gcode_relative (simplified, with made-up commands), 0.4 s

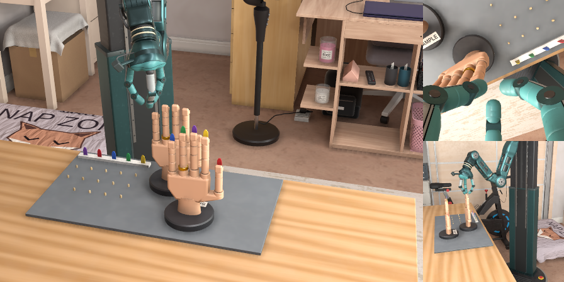R 408 -216 1098, 0 0 -100, -98 21 0, 18, tips 0 -17 152, 15 9 152, -15 9 152. Base. Camera 1778 -823 1792, -76 44 -48, 50 87 1

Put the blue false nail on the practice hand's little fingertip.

G91 G1 X-67.1 Y-23.5 Z-57.9 A-0.2 B-0.3 C-1.4 S13.6
M100 (thumb) 0.0 -0.2 1.6
M100 (index) 2.3 1.5 2.4
M100 (middle) -2.0 0.9 2.3
